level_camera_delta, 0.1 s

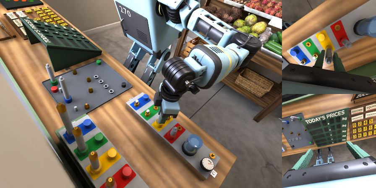R -381 201 837, 0 100 0, -69 0 72, 110. L 137 481 337, 0 100 0, 3 0 -100, 27. Base. Camera 575, 9 73 67, 99 -12 0

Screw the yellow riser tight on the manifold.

R500500500 L500500500500499500500 B500500500
